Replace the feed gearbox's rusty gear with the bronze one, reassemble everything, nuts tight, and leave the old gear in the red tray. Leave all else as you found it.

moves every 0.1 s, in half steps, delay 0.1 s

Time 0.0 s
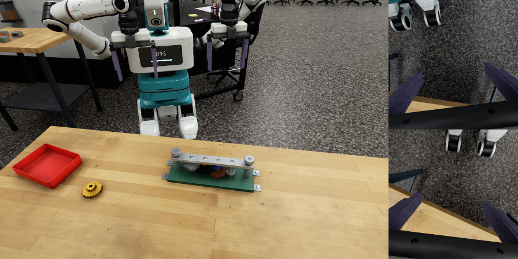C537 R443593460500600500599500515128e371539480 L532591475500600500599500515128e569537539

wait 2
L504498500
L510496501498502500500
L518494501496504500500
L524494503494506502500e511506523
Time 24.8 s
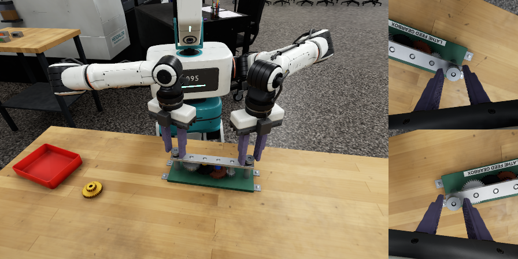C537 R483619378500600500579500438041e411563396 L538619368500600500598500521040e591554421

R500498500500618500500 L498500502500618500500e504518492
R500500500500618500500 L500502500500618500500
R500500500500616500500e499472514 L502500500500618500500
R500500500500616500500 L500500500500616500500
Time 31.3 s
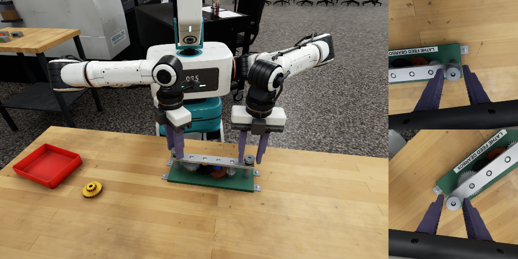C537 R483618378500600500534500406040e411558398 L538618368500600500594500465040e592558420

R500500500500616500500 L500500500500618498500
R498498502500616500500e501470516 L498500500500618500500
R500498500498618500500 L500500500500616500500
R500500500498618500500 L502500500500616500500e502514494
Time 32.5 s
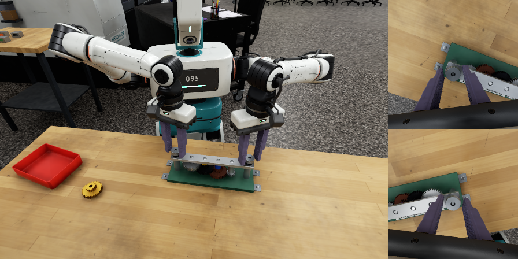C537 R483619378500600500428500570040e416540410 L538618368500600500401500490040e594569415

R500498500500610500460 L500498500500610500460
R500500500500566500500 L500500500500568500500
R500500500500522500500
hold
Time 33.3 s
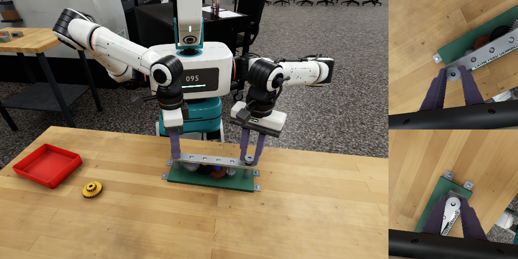C537 R483618378500600500484500599029e418535413 L538618368500600500414500551028e594570415

R500500500500450502500 L500500500500450500500
R500500500500400502500 L500500500500400500500
R500500500500384500500 L500500500500384500500e500484506
R500500500500384500500 L500500500500384500500
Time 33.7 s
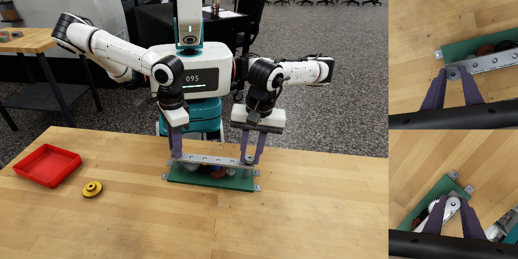C537 R483618378500600500440500580029e415540409 L538618368500600500400500505028e594568415

R500500500500382500500 L500500500500384500500
R500500500502382500500e487528481 L500500500500382500500e498482506
R500500500502384500500 L500500500500382500500
R500500500500384500500 L500500500500382500500
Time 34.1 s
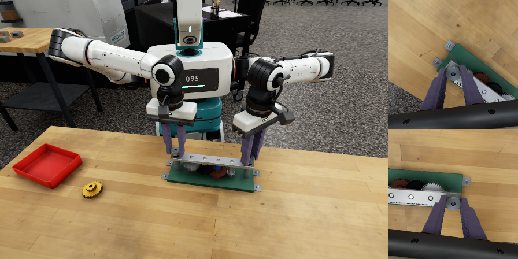C537 R483618378500600500400500503029e413547404 L538618368500600500433500425028e593565417

R500498500500382500500 L500500500500382500500e498482506
R500498500500382500500 L500500500500384500500
R500498500500382500500e495524486 L500500500500384500500e496480508
R500498500500384500500 L500500500500382500500
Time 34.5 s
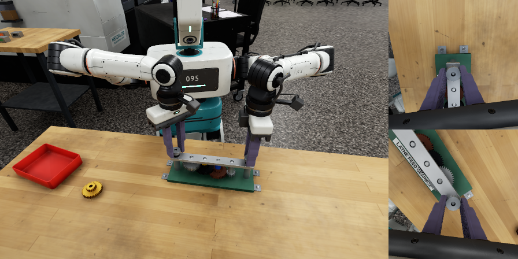C537 R483618378500600500435500424029e411554401 L538618368500600500516500401028e593561418

R498498500500384500500 L500500500500382500500
R498498500500382500500e499522488 L500500500500382500500e496480508
R498498500500382500500 L500500500500382500500
R500498500500382500500 L500500500500382500500e493478510
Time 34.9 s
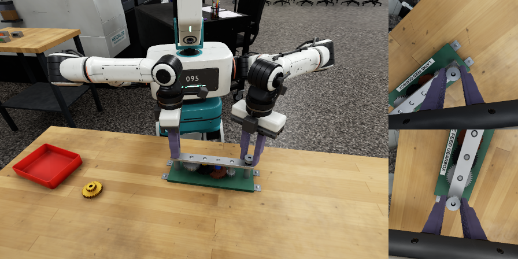C537 R483618378500600500519500402029e411559398 L538618368500600500587500452028e592557420

R500498500500382500500 L500500500500382500500
R498498500500384500500 L500500500500382500500e491478509
R498498500500384500500e502516492 L500500500500384500500
R500498500500382500500 L500500500500384500500
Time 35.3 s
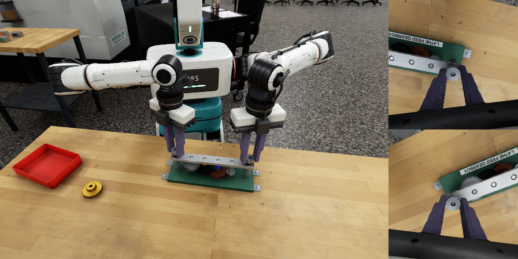C537 R483618378500600500588500453029e411564395 L538618368500600500592500538028e590552422

R500498500500382500500 L500500500500382500500e489478509
R500498500500382500500 L500500500500382500500
R500498500500382500500 L500500500500382500500e485474511
R500498500500390500511 L500500500500390500512
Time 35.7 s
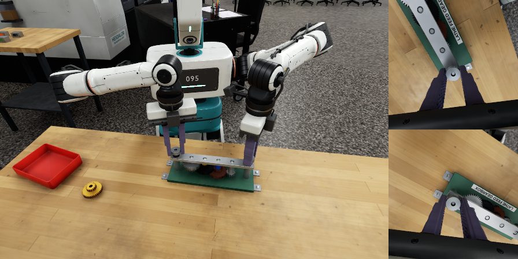C537 R483618378500600500592500540029e412569393 L538618368500600500528500596028e587547424

R500498500500432500500 L500500500500432500500
hold
hold
R500502502500508500500e498490504 L500500500500508500500
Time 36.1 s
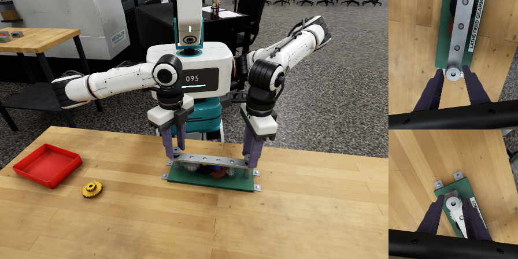C537 R483618378500600500568500574040e412571393 L538618368500600500487500599040e587545425

R500502500500546500500e493466514 L500502500500548500500
R500500500500588500500 L500500500500590500500
R500500500500608500500e495472514 L500500500500608500500e512518493
R500500500500610500500 L502500498500610500500
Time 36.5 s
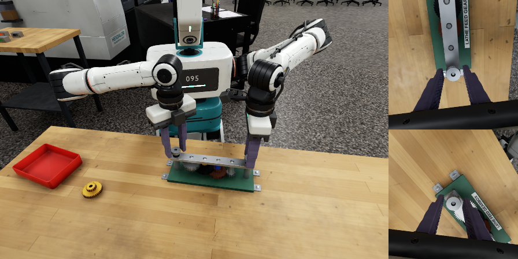C537 R483618378500600500589500546040e411566395 L538618368500600500522500598040e588548424

R500498500500610500500 L500500500500610500500
R500500500500612500500e497478512 L500500500500610500500e509520491
R500500500500612500500 L500500500500610500500
R500500500500610500500 L500500500500610500500
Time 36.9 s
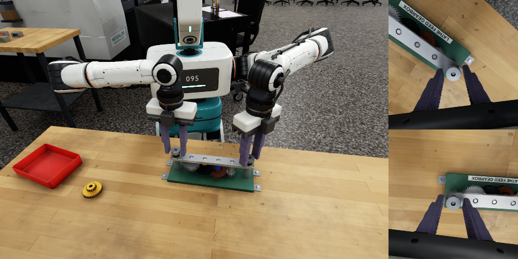C537 R483618378500600500589500454040e411559397 L538618368500600500592500539040e591554421

R500500500500610500500e499476512 L500502500500612500500e506518492
R500500500500610500500 L500502500500612500500
R500500502500610500500 L500498500500610500500
R500500500500612500500 L500500500500610500500e504516494
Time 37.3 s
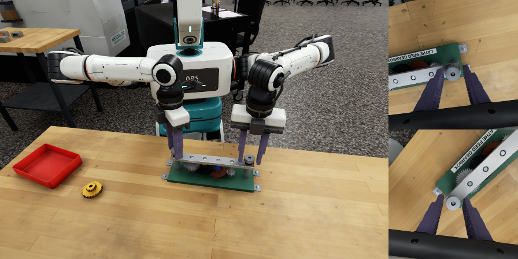C537 R483618378500600500535500406040e411556399 L538618368500600500594500466040e592557420

R500500500500612500500 L500502500500610500500
R500500500498610500500 L500500500498610500500
R500500500498610500500 L500500500500610500500e502514494
R500500500500610500500 L500500500500612498500
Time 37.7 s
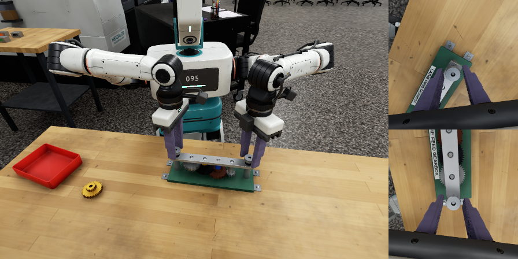C537 R483618378500600500444500417040e412549403 L538618368499600500527500404040e593562418

R500500500500610500500 L498500500500612500500
R500500500500610500500 L500502500500610500500e502512496
R500498500500612500500 L502500500500610500500
R500498500500612500500e513468523 L500498500500612500500
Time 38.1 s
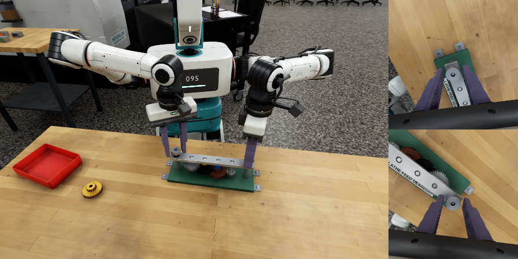C537 R483618378500600500403500477040e413546405 L538618368500600500455500411040e593565417

R500500500500610500500 L500500500500610500500
R500500500500610500500 L500502500500610500500e500510496
R500500500500610500500 L500500500500612500500
R500500500500602500460 L500500500500604500460
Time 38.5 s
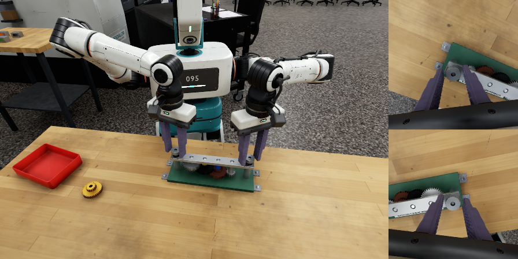C537 R483618378500600500419500558040e416539410 L538618368500600500403500475040e593568415

R500500500500564500500 L500502500500564500500
R500500500500522500500
hold
hold
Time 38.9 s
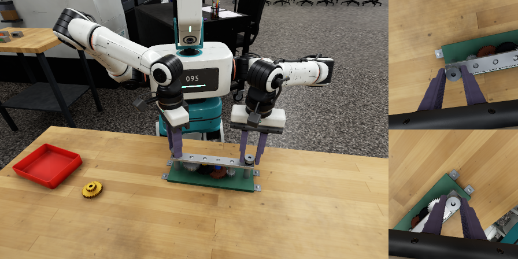C537 R483618378500600500456500590029e418535413 L538619368500600500403500524029e593570415

hold
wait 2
R500500500500452502500e496508494 L500498500500454500500e502488506
R500498500500406500500 L500498500500406500500
R500498500500392500500 L500496500500390500500
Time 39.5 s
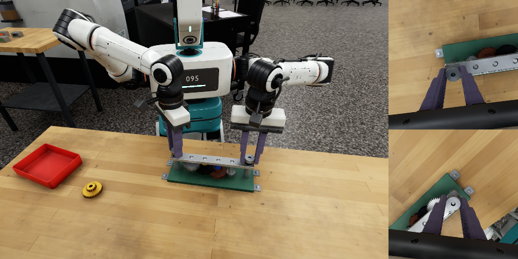C537 R483618378500600500435500576029e417538411 L538619368500600500400500500029e593568415

R500498500500390500500 L500496500498390500500e500482506
R500496500500388500500 L500496500498390500500
R500496502500388500500 L500494500500388500500
R500496502500390500500e489526483 L500494500500388500500e498480508
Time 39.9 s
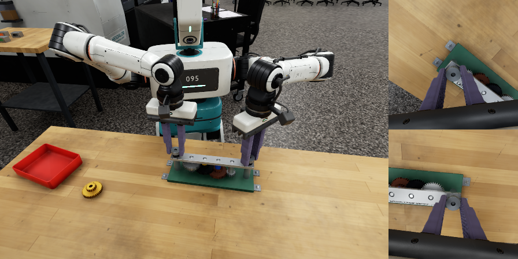C537 R483618378500600500401500513029e414543407 L538618368500600500426500433029e593566416

R500494502502390500500 L500494500498390500500
R500494502502390500500 L500492500498390500500
R500494500500390500500e493522486 L500492500500388500500e496480508
R500494500500390498500 L500492500500388500500e495474510
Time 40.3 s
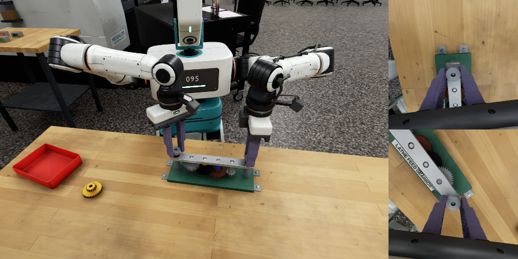C537 R483618378500600500432500427029e412551402 L538618368500600500512500401029e593562418

R498492500500388500500 L500492500498390500500e496478508
R498492500500388500500 L500490500500390500500e494480508
R498492500500390500500 L500490500500388500500e492478507
R498492500500390500500 L500490500500388498500e493476510
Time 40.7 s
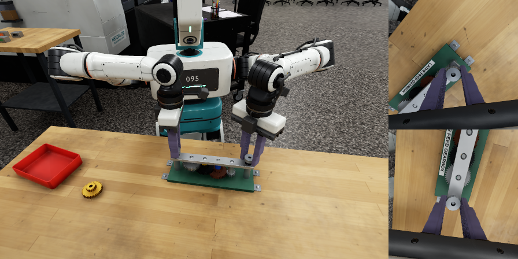C537 R483618378500600500500500400029e411555400 L538618368499600500576501435029e592559419

R500492500500390500500 L500490500500390498500e492476507
R500492500500390500500 L500490500498390500500e492478507
R500492500500388498500 L500490500498388500500e491476511
R500492500500388498500 L500490500500388498500e487474509
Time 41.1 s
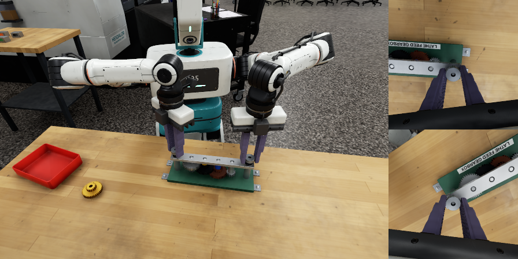C537 R483618378500600500574500433029e411560397 L538618368500600500599500514029e591554421

R498492500500390500500 L500494500500390498500e487476509
R500500502500390502500 L500502500500390500500
R500502500500388502500 L500502500500390502500
R500500500500388500500e502518492 L500500500500390500500e487476513
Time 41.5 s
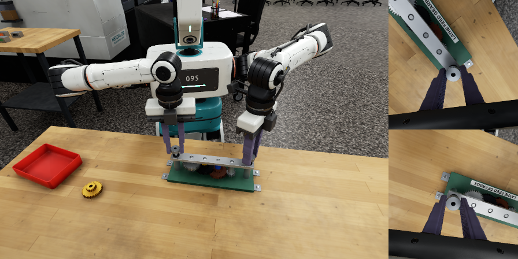C537 R483617378500600500599500511029e411565395 L538617368500600500555500584029e589549423

R500502500500398500500 L500500500500396500500
R500500502500436500500 L500498500500436500500
L500500500500478500500
R500500500
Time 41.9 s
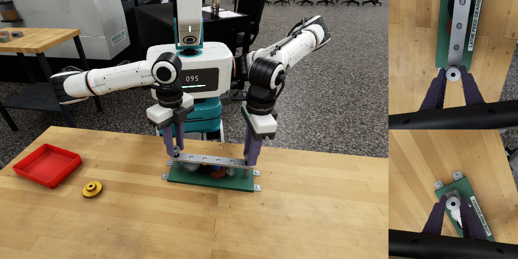C537 R483617378500600500568500574029e412568394 L538617368500600500487500599029e586545425

R500500500500500500500
hold
R500498500 L500498500
R500488500 L500490500
R498480498500506500500 L504482500500506500500
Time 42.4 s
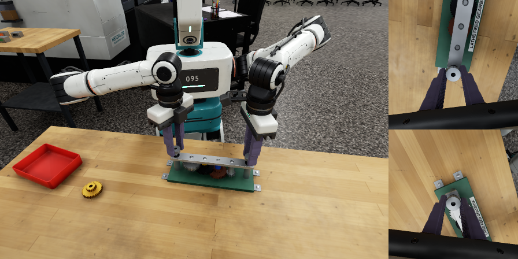C537 R483616378500600500568500574029e412568394 L538617368500600500487500599029e586545425

R485480489500528500500e489472513 L524480495498528500500
R467486478500552500500e475466522 L551486491500552500500
R454506467500576500500e463484520 L571508488500576500500e544528507
R446530461500594500500e459504516 L583530485500596500500e552538507
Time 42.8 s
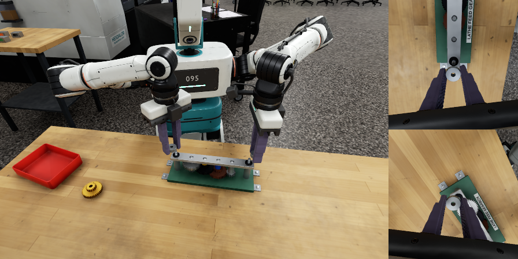C537 R479613376500600500581500558029e409563396 L543613367500600500508500600029e590547426

R444552459500600500500e457516511 L587542483500604498500e552546505
R446564463500598500500e461522510 L589548483500604498500e548548505
R454562469500580500500 L587548483500604498500e544546509
R464554474500560502500 L583546485500602498500e538546508
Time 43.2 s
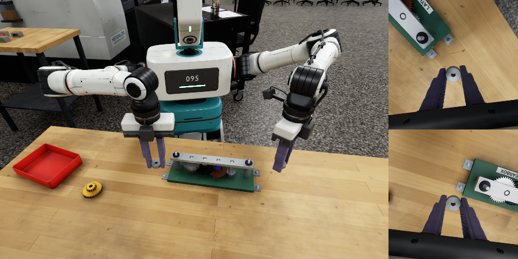C537 R466625366500600500598500481029e398568399 L565623363500600500580500559029e604559428

R471548480500538502500 L573540486500584498500e528536508
R479546485500522500500 L563536488500564500500e521526509
R487538491498510500500 L549534491500542500500
R496528498 L536536494500526498500
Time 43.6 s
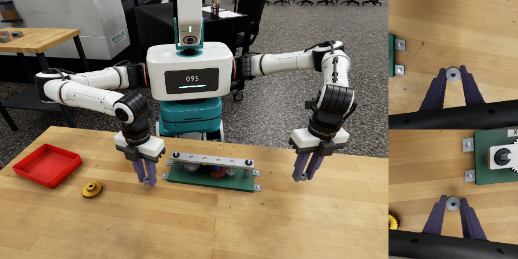C537 R460636362500600500590500456029e395572400 L580632360499600500600501506029e609566430

R500514500500500500500 L522532495498512498500
L506526498
L500514500500500500500
hold
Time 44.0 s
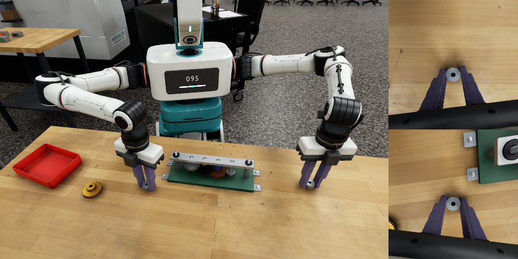C537 R460639362500600500589500455029e395573400 L584638359500600500600500498029e610568430

hold
hold
R500500500500500500518 L500500500500500500517
hold
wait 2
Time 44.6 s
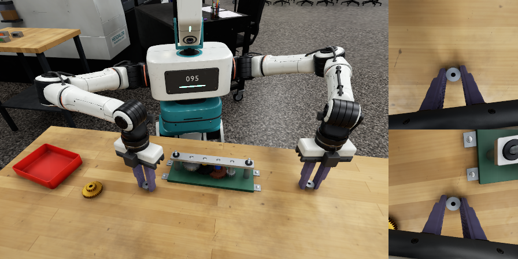C537 R460639362500600500589500455046e395573400 L584639359500600500600500498037e610569430

hold
hold
R500492500 L500490500
R500478500 L500474500
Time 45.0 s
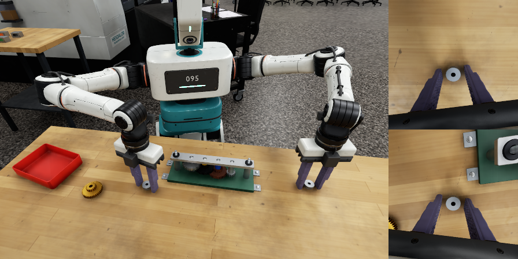C537 R460638362500600500589500455047e395572400 L584638359500600500600500498046e610569430

R510460503500506500504 L500466500500522500530
R524444505500518500500 L500468500500558500500
R542434509500530500500 L500472500500582500500e498492502
R559426514500544500500 L500474500500590500500e496492500
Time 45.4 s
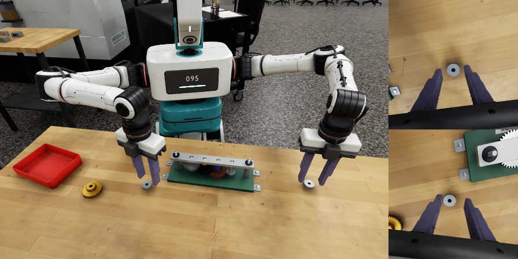C537 R465626363500600500583500444051e400567399 L584631359500600500592500461046e610567430

R573432517500556500500 L500472500500592500500e496496498
R583444519500562500500 L500472500500592500500e498498498
R591462520500572500500 L500472500500590500500e498496500
R597482522500580500500 L500472500500590500500e496496498
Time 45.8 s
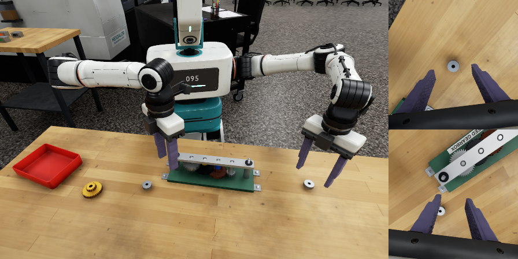C537 R483614367500600500548500412051e415557397 L584625359500600500545500411076e609566430

R597496522500582500500 L500472500500590500500e496496498
R591500520498578500500 L500474500500588498500e496496498
R581500517498564498500 L500480500500568500500e496498498
R567502514500542498500 L500492500500532500500
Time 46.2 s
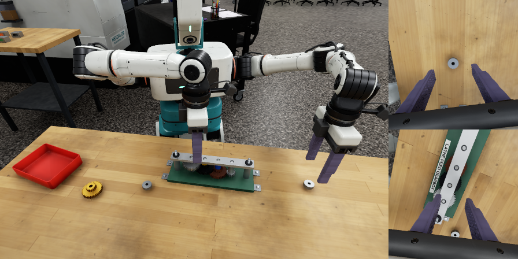C537 R503613372499600500493500400051e433552397 L584619359500600500485500401076e608565429

R548516509500522498500
R526538506500510498500
R510546503
R504538500 L500500500
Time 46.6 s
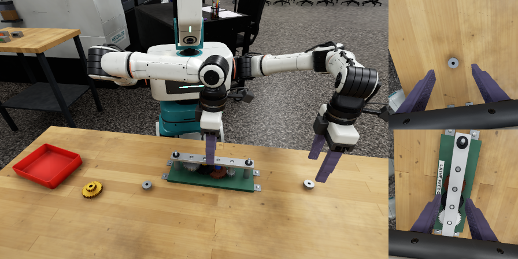C537 R510620373500600500482500402051e439555396 L584619359500600500482500402076e608565429

R500522500e498500500
Re500496502
hold
R500500500
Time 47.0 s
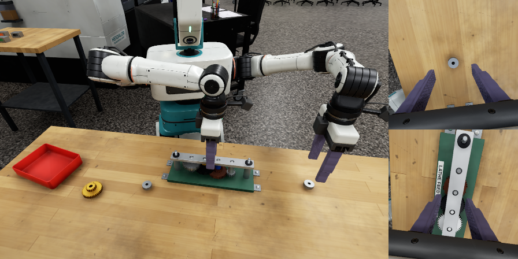C537 R510623373500600500482500402051e439555396 L584619359500600500482500402076e608565429

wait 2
R500500498498500500500
R500500496498500502460
R500500498500500502460
R502500500500500500460
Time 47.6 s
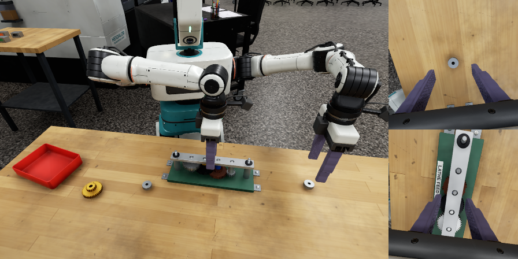C537 R510623373500600499482499402051e439555396 L584619359500600500482500402076e608565429

hold
R500500500500500500460
R500500500500500500490
R500492500500500500490
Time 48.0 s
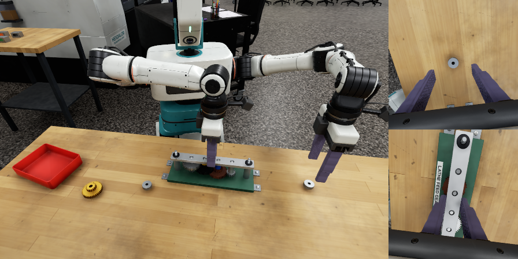C537 R511623373500600500482499402030e439555396 L584619359500600500482500402076e608565429

R500476500500500500490
R500462500 L488496503
R500458502 L463492508
R490462493 L437488512
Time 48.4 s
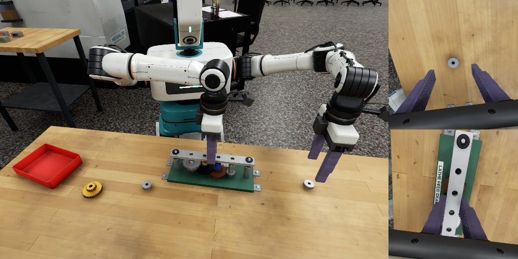C537 R511618373500600500482500402030e440552398 L582619360500600500482500402076e608565429

R473472478 L417486515
R452494463 L407484516e471478482
R437518452 L401482518e465472482
R431532446 L401486518
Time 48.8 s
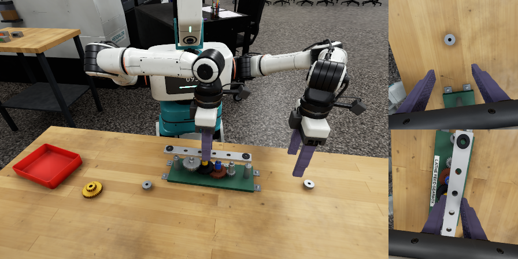C537 R503614367500600500482500402030e433553397 L564616363500600500482500402076e602560425

R431538444 L401490520
R431540444 L401494520
R431540446 L401498518e449482475
R433538448 L401500518e445480477
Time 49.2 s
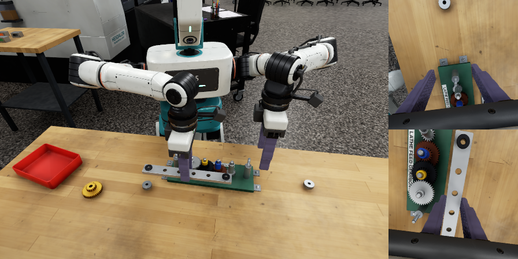C537 R488623355500600500482500402030e423560394 L541614367500600500482500402076e592557420

R435536450 L401498518e441484476
R443532454 L401498520e439488476
R452526461 L401498518e435490478
R464524472 L405500518e433490480
